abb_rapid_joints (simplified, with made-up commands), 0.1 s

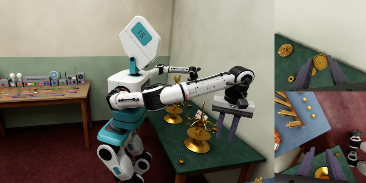R joints 115 35 -97 52 106 -106 -64, 569 -311 356, 0 8 -100, -99 11 1, 32. L joints 108 79 -104 88 55 -82 -105, 497 664 252, 28 58 -77, 90 -43 0, 42. Torso joints 304. Base. Camera 402 -941 741, -30 89 -34, 95 32 2
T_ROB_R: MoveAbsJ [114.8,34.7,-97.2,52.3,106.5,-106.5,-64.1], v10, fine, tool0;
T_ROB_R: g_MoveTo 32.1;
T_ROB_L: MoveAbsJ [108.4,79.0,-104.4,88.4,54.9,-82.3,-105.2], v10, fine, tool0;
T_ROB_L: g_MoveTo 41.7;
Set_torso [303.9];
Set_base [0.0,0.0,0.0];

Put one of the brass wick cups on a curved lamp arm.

T_ROB_R: MoveAbsJ [114.8,34.7,-97.2,52.4,106.5,-106.4,-64.1], v10, fine, tool0;
T_ROB_L: MoveAbsJ [113.8,75.8,-105.5,91.0,57.3,-86.2,-106.2], v400, fine, tool0;
T_ROB_L: g_MoveTo 31.9;
Set_base [-0.1,0.0,0.0];
